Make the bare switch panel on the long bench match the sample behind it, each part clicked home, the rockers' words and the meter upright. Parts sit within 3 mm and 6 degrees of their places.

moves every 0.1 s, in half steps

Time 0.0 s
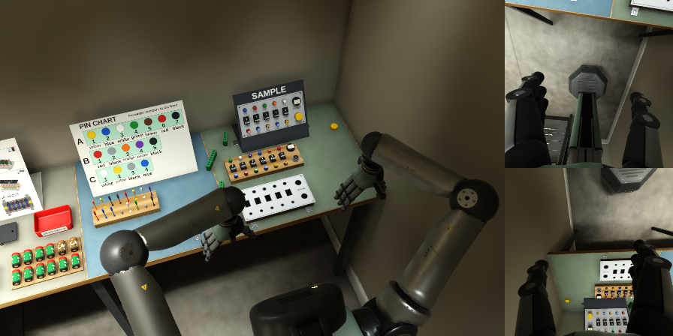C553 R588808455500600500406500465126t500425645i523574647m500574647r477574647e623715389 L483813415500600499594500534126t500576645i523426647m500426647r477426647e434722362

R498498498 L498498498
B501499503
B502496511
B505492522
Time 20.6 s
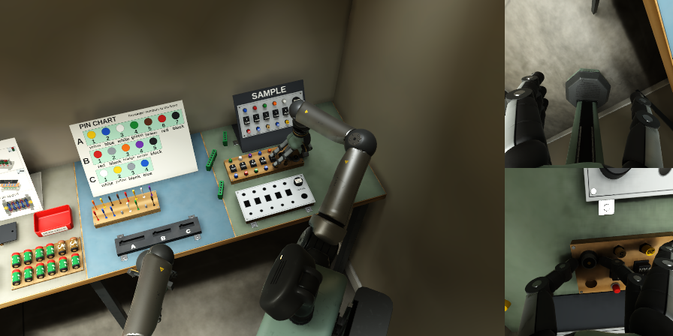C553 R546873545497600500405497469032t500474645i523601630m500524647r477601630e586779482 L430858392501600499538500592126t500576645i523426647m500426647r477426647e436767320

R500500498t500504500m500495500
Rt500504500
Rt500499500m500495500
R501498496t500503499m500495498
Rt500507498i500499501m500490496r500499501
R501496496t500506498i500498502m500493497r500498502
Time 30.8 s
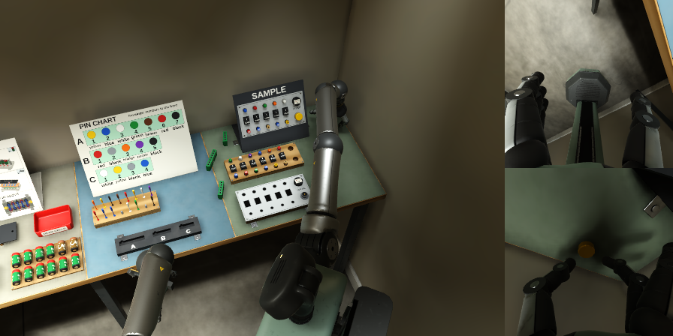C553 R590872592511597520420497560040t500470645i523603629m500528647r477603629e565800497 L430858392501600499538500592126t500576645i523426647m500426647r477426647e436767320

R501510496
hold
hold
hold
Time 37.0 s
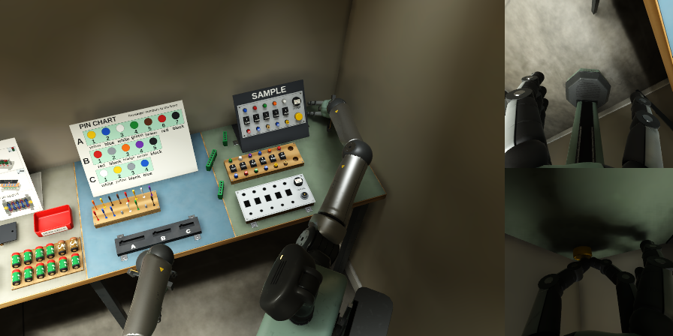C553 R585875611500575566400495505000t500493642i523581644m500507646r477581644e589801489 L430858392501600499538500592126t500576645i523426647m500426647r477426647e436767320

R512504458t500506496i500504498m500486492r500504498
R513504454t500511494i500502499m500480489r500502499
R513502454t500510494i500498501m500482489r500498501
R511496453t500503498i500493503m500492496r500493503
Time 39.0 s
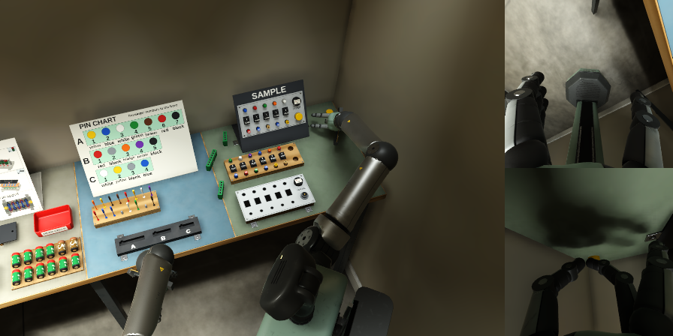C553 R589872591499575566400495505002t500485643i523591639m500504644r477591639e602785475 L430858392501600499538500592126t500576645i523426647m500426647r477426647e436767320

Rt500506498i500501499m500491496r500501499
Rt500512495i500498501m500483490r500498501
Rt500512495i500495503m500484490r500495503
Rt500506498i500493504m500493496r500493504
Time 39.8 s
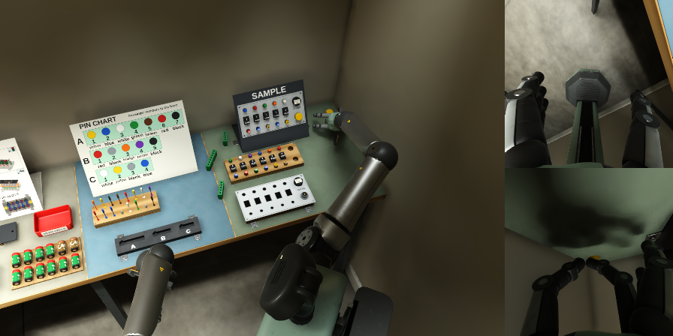C553 R589872591499575566400495505001t500485644i523583643m500504645r477583643e602785475 L430858392501600499538500592126t500576645i523426647m500426647r477426647e436767320

Rt500507497i500505497m500491495r500505497
Rt500513495i500501499m500482490r500501499
Rt500512495i500497502m500484491r500497502
Rt500506498i500493504m500492496r500493504
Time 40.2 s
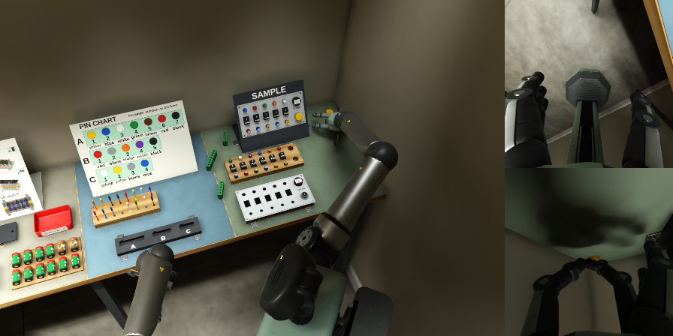C553 R589872591499575566400495505000t500488643i523585641m500500643r477585641e602785475 L430858392501600499538500592126t500576645i523426647m500426647r477426647e436767320

Rt500498501i500493504m500502501r500493504
Rt500496501i500497502m500505502r500497502
Ri500503498r500503498
Rt500499500i500507496m500501500r500507496
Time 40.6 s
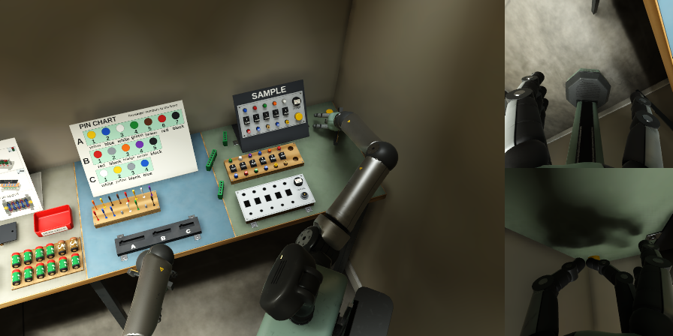C553 R589872591499575566400495505001t500485643i523581644m500504644r477581644e602785475 L430858392501600499538500592126t500576645i523426647m500426647r477426647e436767320

Rt500507497i500507496m500490495r500507496
Rt500513495i500502499m500482490r500502499
Rt500512495i500497501m500484491r500497501
Rt500506498i500493504m500492496r500493504
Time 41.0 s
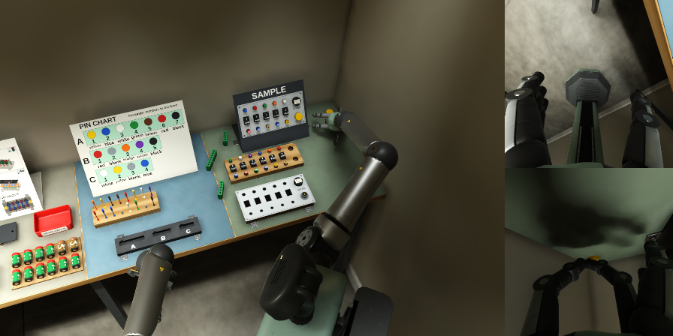C553 R589872591499575566400495505000t500488642i523585642m500500643r477585642e602785475 L430858392501600499538500592126t500576645i523426647m500426647r477426647e436767320

Rt500499500i500493504m500502501r500493504
Rt500496501i500495502m500505502r500495502
Ri500503498r500503498
Rt500499500i500508495m500501500r500508495
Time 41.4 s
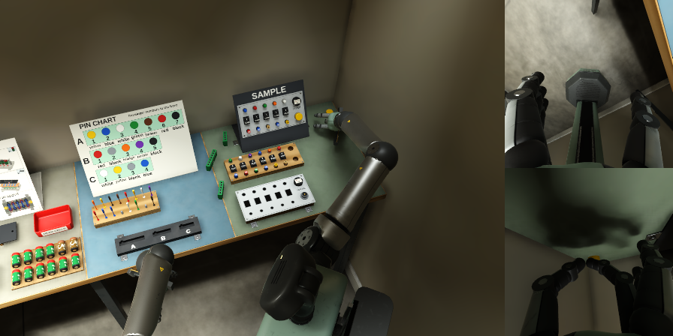C553 R589872591499575566400495505001t500485643i523579645m500504644r477579645e602785475 L430858392501600499538500592126t500576645i523426647m500426647r477426647e436767320

Rt500506498i500509495m500490496r500509495
Rt500513495i500503499m500482490r500503499
Ri500497502r500497502
Rt500505498i500493504m500494497r500493504
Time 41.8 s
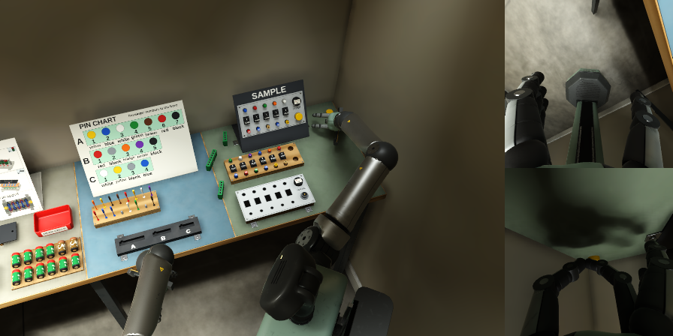C553 R589872591499575566400495505000t500487643i523586641m500500643r477586641e602785475 L430858392501600499538500592126t500576645i523426647m500426647r477426647e436767320

Rt500497501i500493504m500504502r500493504
Rt500496501i500497501m500505502r500497501
Rt500497501i500503498r500503498
Rt500502500i500508495m500497499r500508495
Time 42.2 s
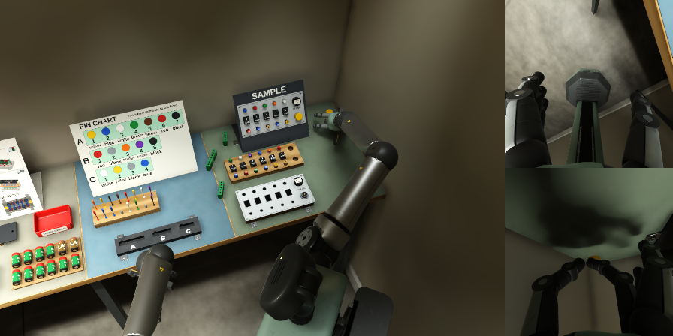C553 R589872591499575566400495505002t500485643i523580644m500504644r477580644e602785475 L430858392501600499538500592126t500576645i523426647m500426647r477426647e436767320

Rt500509497i500507496m500488494r500507496
Rt500513495i500501500m500482490r500501500
Rt500509496i500494503m500488493r500494503
Rt500502499m500497499
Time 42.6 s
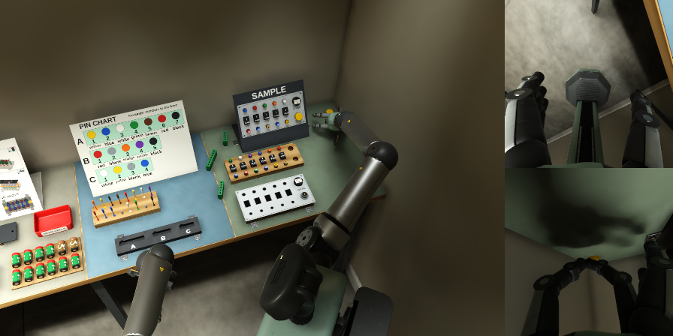C553 R589872591499575566400495505000t500488643i523584642m500500643r477584642e602785475 L430858392501600499538500592126t500576645i523426647m500426647r477426647e436767320

Rt500497501i500493503m500504502r500493503
Rt500497501i500501500m500504502r500501500
Ri500506497r500506497
Rt500504498i500508496m500494497r500508496
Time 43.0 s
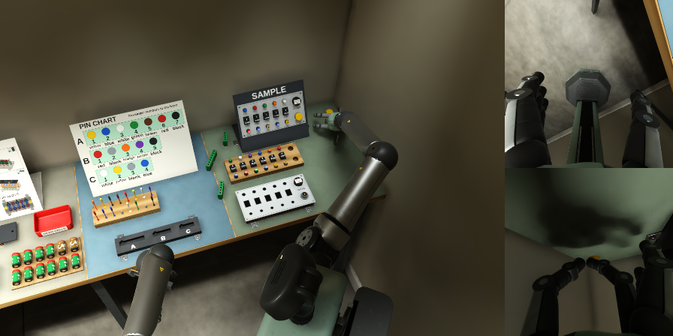C553 R589872591499575566400495505001t500485644i523582643m500504645r477582643e602785475 L430858392501600499538500592126t500576645i523426647m500426647r477426647e436767320

Rt500510496i500504498m500485492r500504498
Rt500512495i500499501m500483490r500499501
Rt500509496i500493503m500488493r500493503
Rt500501500i500493504m500497499r500493504
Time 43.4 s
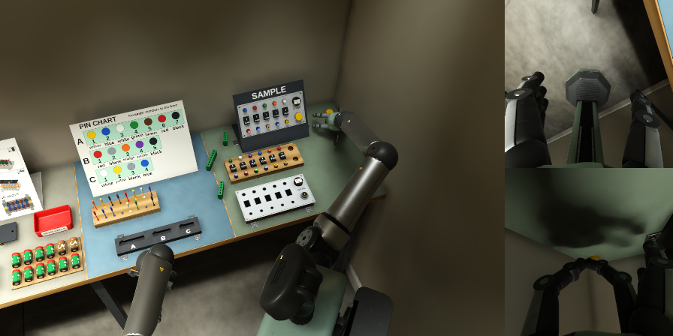C553 R589872591499575566400495505000t500488643i523584642m500500643r477584642e602785475 L430858392501600499538500592126t500576645i523426647m500426647r477426647e436767320

Rt500496501i500494503m500504502r500494503
Ri500501500m500504502r500501500
Ri500506497m500503501r500506497
Rt500504499i500509495m500494497r500509495
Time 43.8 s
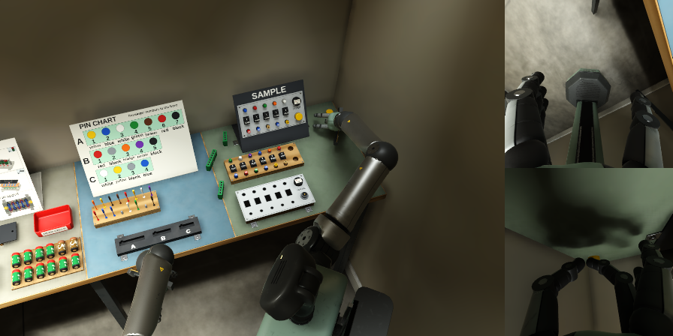C553 R589872591499575566400495505002t500485643i523581644m500504645r477581644e602785475 L430858392501600499538500592126t500576645i523426647m500426647r477426647e436767320

Rt500511496i500505497m500485492r500505497
Rt500513495i500499500m500483490r500499500
Rt500509496i500494503m500488493r500494503
Rt500502499i500493504m500498499r500493504
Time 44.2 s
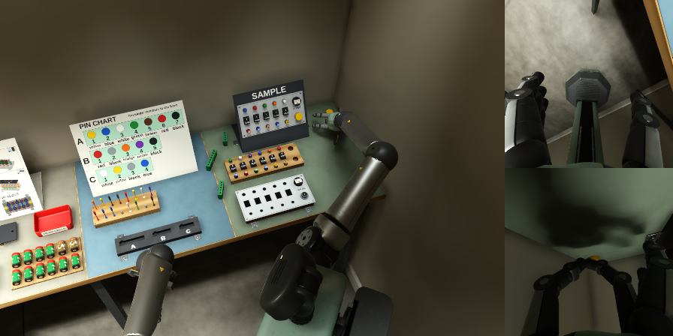C553 R589872591499575566400495505000t500488643i523584642m500500643r477584642e602785475 L430858392501600499538500592126t500576645i523426647m500426647r477426647e436767320

Rt500497501i500493503m500504502r500493503
Rt500497501i500500499m500504502r500500499
Ri500506497r500506497
Rt500504498i500510495m500494497r500510495
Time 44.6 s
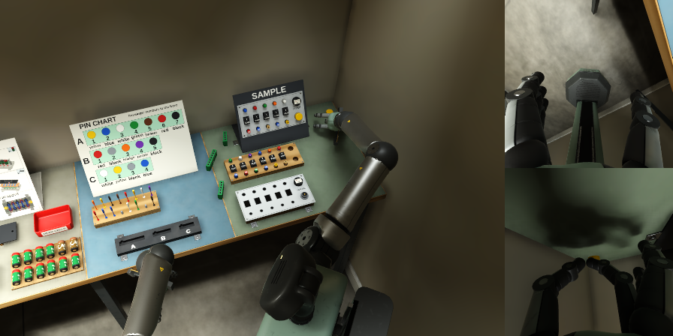C553 R589872591499575566400495505001t500485644i523581643m500504645r477581643e602785475 L430858392501600499538500592126t500576645i523426647m500426647r477426647e436767320

Rt500510496i500506497m500485492r500506497
R501496496498504502500t500512495i500499501m500483490r500499501
R502490492493516505500t500507497i500493504m500490495r500493504
R503486488488526508500t500499500m500501500
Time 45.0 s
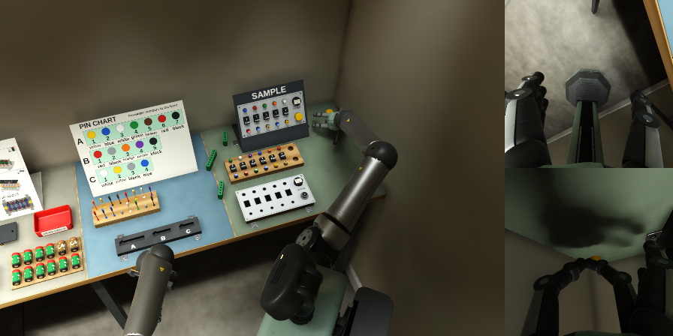C553 R589872590501577564401493510000t500488643i523584642m500500643r477584642e602785475 L430858392501600499538500592126t500576645i523426647m500426647r477426647e436767320

R505484489486530509500t500497501m500504502
R505484489485532511500t500497501i500502499r500502499
R505484489485532511500t500499500i500506496r500506496
R505486489486532509500t500506498i500508496m500491496r500508496
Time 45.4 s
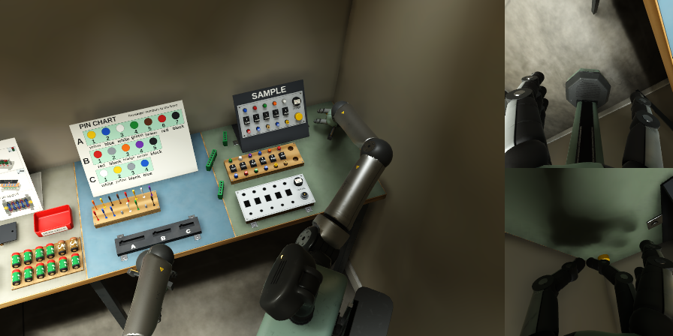C553 R590869588509584554407488534001t500485643i523582643m500504645r477582643e598785478 L430858392501600499538500592126t500576645i523426647m500426647r477426647e436767320

R503488486486530509500t500512495i500503498m500483490r500503498
R504488484485530511500t500512495i500497501m500483490r500497501
R504488484485532511500t500507497i500493504m500491494r500493504
R504490484486532509500t500499500i500493504m500501500r500493504
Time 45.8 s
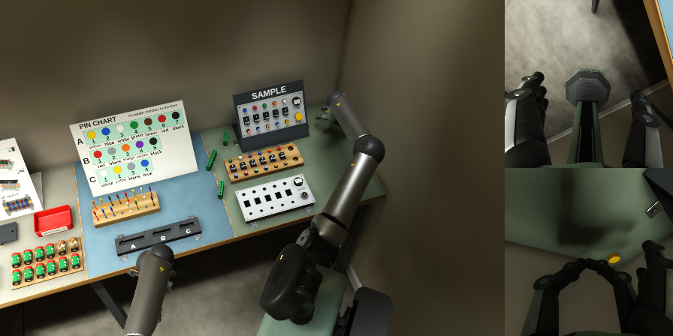C553 R591867585514590541418487556000t500488643i523583643m500500643r477583643e593787482 L430858392501600499538500592126t500576645i523426647m500426647r477426647e436767320

R504492484486530509500t500496501m500504502
R504492484486530509500i500502499r500502499
R504492484485532511500t500498501i500507496m500501501r500507496
R504494484485530511500t500506498i500508495m500491495r500508495
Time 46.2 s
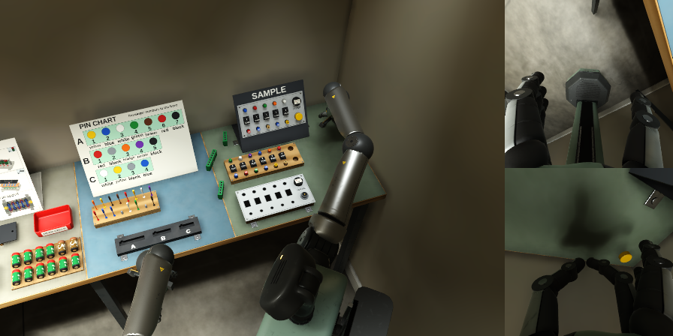C553 R591866583515595528435488575001t500485643i523582643m500504645r477582643e585789488 L430858392501600499538500592126t500576645i523426647m500426647r477426647e436767320

R504496482486530509500t500512495i500503498m500483490r500503498e435512533
R504496482486530509500t500512495i500498501m500484490r500498501e432508528
R504494482486530509500t500507497i500493504m500490495r500493504e433510524
R504492482486530509500t500501500i500493504m500499500r500493504
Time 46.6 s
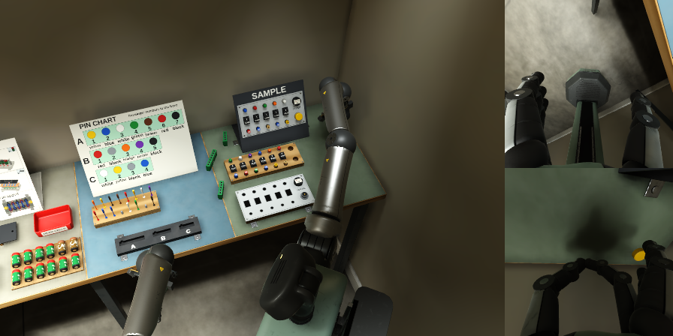C553 R592866579513598514454494589000t500487643i523583643m500500643r477583643e572792493 L430858392501600499538500592126t500576645i523426647m500426647r477426647e436767320

R504494482486530509500t500497501i500494503m500505502r500494503
R502496484488526509500t500497501i500502499r500502499
R503496488493516505500i500507496r500507496
Rt500505498i500509495m500492496r500509495
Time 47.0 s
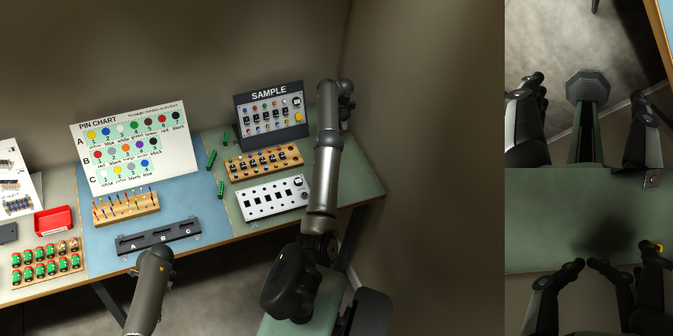C553 R593865577509600503472500596002t500485643i523581644m500504645r477581644e564797496 L430858392501600499538500592126t500576645i523426647m500426647r477426647e436767320

Rt500511495i500504498m500483491r500504498
Rt500512495i500498501m500483491r500498501
Rt500507497i500493504m500490495r500493504
Rt500501500i500493504m500499500r500493504
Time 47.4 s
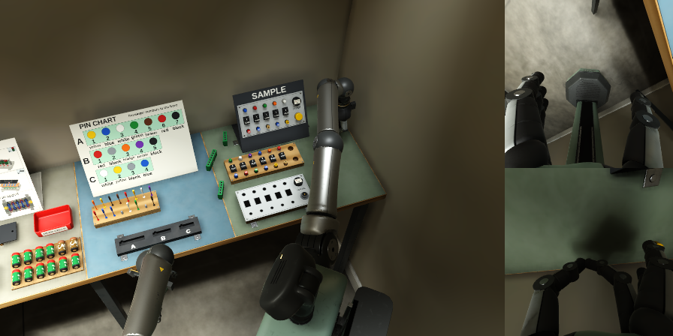C553 R593865577509600503472500596000t500487643i523583643m500500643r477583643e564797496 L430858392501600499538500592126t500576645i523426647m500426647r477426647e436767320

R501500494t500497501m500505502
Rt500497501i500502499r500502499
Ri500507496m500503501r500507496
Rt500505498i500509495m500492496r500509495
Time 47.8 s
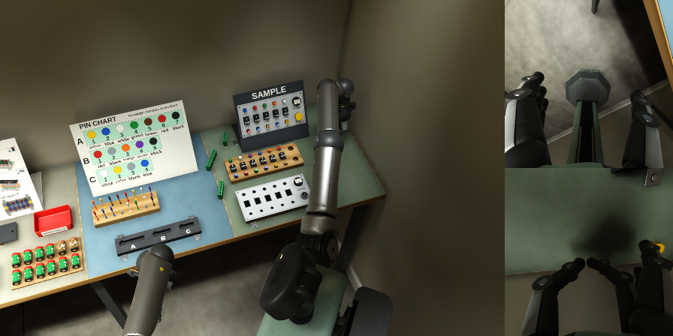C553 R593865577509600503472500596002t500485643i523582644m500504644r477582644e565797496 L430858392501600499538500592126t500576645i523426647m500426647r477426647e436767320

Rt500511495i500504498m500483491r500504498
Rt500512495i500498501m500483491r500498501
R501496494t500507497i500494503m500491495r500494503
R501488494t500500501i500493504m500501500r500493504
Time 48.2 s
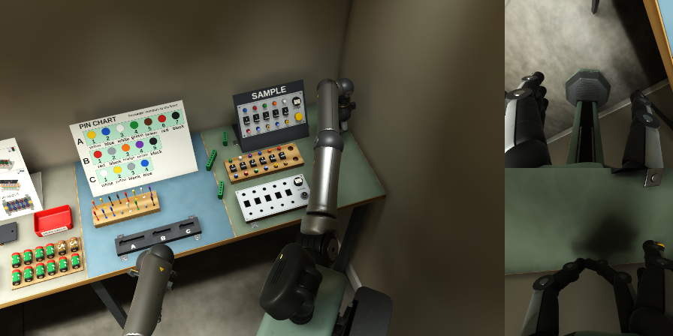C553 R593865576509600503472500596000t500487643i523584643m500500643r477584643e565796496 L430858392501600499538500592126t500576645i523426647m500426647r477426647e436767320

R499478496t500497501i500496502m500505502r500496502
R499482496t500497501i500501499r500501499
R501492496t500500499i500507496m500499500r500507496
Rt500507497m500489495
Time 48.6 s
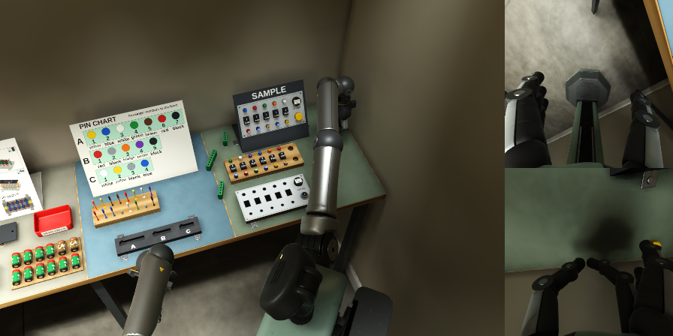C553 R593862576509600503472500596001t500485643i523582643m500504644r477582643e564795496 L430858392501600499538500592126t500576645i523426647m500426647r477426647e436767320

Rt500513495i500502499m500482490r500502499
Ri500496502r500496502
Rt500507498i500495503m500490495r500495503
Rt500494503i500495503m500506503r500495503
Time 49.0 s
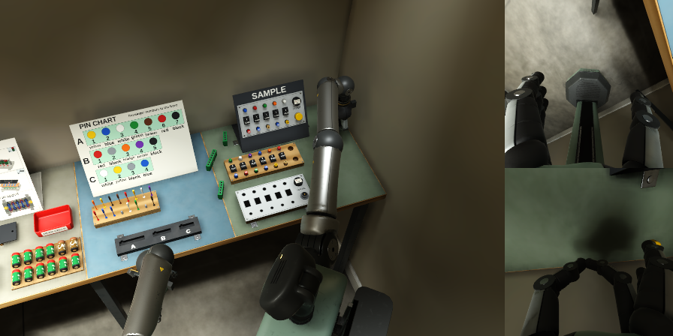C553 R593863576509600503472500596000t500488643i523583643m500500643r477583643e564796496 L430858392501600499538500592126t500576645i523426647m500426647r477426647e436767320

Rt500466509i500494503m500527509r500494503
Rt500443505i500493503m500564507r500493503
Rt500444499i500494502m500567500r500494502
Rt500461493
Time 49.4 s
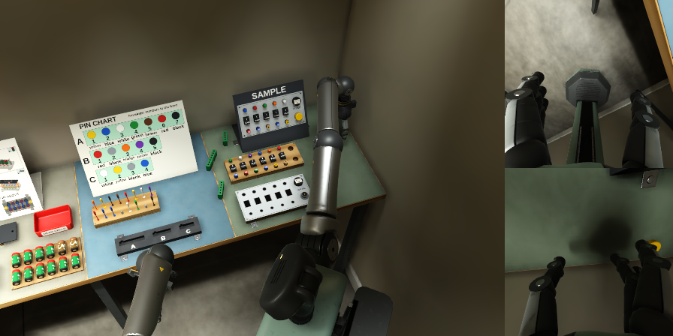C553 R593863576509600503472500596094t500442652i523575646m500554653r477575646e564796496 L430858392501600499538500592126t500576645i523426647m500426647r477426647e436767320

hold
hold
hold
Rt500498499 B502498500
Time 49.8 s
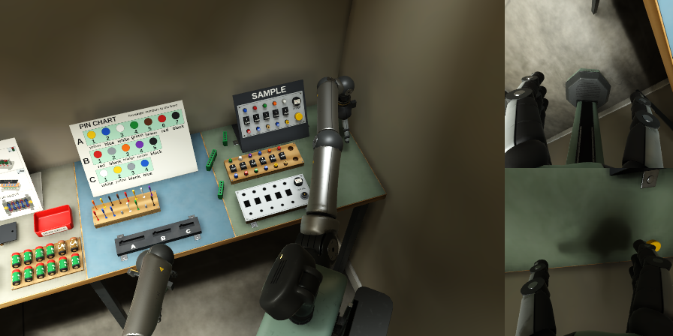C553 R593863576509600503472500596126t500424645i523574647m500574647r477574647e564796496 L430858392501600499538500592126t500576645i523426647m500426647r477426647e436767320

B509490500
Rt500501500m500499500 B519478500
Rt500501500 B526470500
B527469500
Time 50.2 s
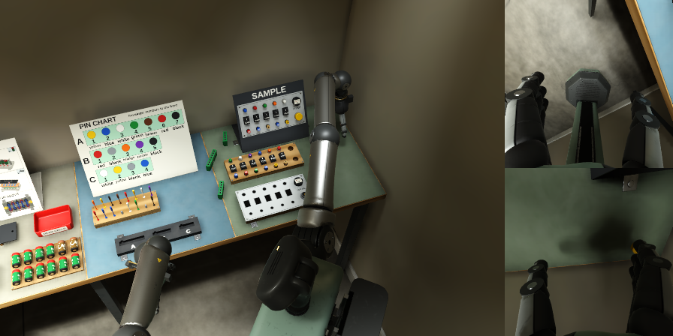C553 R589862586509600503472499596126t500425645i523574647m500574647r477574647e561796506 L427858402501600500538500592126t500576645i523426647m500426647r477426647e432767331

B520477500
B510488500
hold
hold
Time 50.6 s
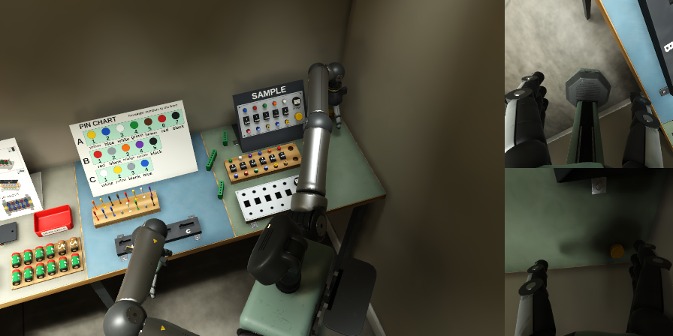C553 R587863595509600503472500596126t500425645i523574647m500573647r477574647e558795514 L424858411501600499538501592126t500576645i523426647m500426647r477426647e430767337

hold
hold
hold
hold
